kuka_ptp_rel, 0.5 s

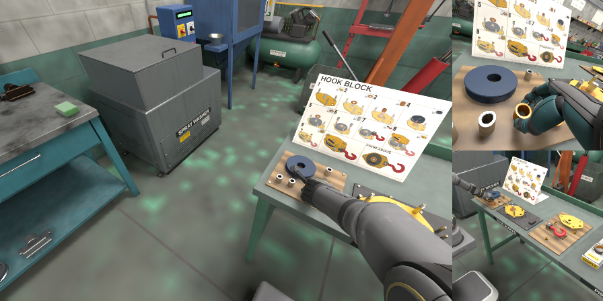R joints -45 9 -17 125 -70 23 136, 486 167 18, 28 36 -89, 79 -61 0, 24, tips 13 21 104, 20 57 105, 5 57 105. Torso joints 464. Base. Camera 9 203 571, 61 38 -70, 53 -85 0

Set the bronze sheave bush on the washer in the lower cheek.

PTP_REL {A1 0.74, A2 -2.56, A3 1.10, A4 -1.13, A5 6.04, A6 2.50, A7 -6.82}
GRIP(8.8)
SET_thumb({thumb_x -0.1, thumb_y 1.0, thumb_z 0.1})
